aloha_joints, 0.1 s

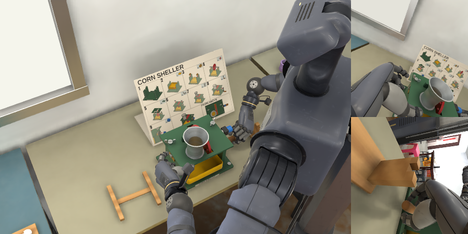R joints -32 44 -4 103 95 -65 -156, 253 -250 844, 49 41 -77, -64 77 0, 17, tips 15 25 124, 15 70 125, 6 44 74, -10 40 66, -21 39 60. L joints 10 64 -57 131 6 -14 106, 349 69 1041, -7 -86 -50, -100 9 -1, 54, tips 14 0 125, 15 -94 126, 6 -44 74, -10 -41 66, -21 -39 60. Torso joints 859. Base. Camera 65 708 2071, 27 -59 -76, -90 -43 1
[0.175, 1.113, -0.993, 2.283, 0.110, -0.241, 1.856, 0.56, 0.014, 0.000, 0.125, 0.015, -0.094, 0.126, 0.006, -0.044, 0.074, -0.010, -0.041, 0.066, -0.021, -0.039, 0.060, -0.553, 0.768, -0.071, 1.799, 1.661, -1.135, -2.726, 0.18, 0.015, 0.025, 0.124, 0.015, 0.070, 0.125, 0.006, 0.044, 0.074, -0.010, 0.040, 0.066, -0.021, 0.039, 0.060, 0.859, 0.000, 0.000, 0.000]

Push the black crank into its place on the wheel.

[0.175, 1.113, -0.993, 2.283, 0.110, -0.241, 1.856, 0.56, 0.015, 0.000, 0.125, 0.015, -0.093, 0.125, 0.006, -0.044, 0.074, -0.010, -0.041, 0.066, -0.021, -0.039, 0.060, -0.549, 0.770, -0.070, 1.797, 1.663, -1.137, -2.726, 0.17, 0.015, 0.025, 0.124, 0.015, 0.069, 0.125, 0.006, 0.044, 0.074, -0.010, 0.040, 0.067, -0.021, 0.039, 0.060, 0.859, 0.000, 0.000, 0.000]
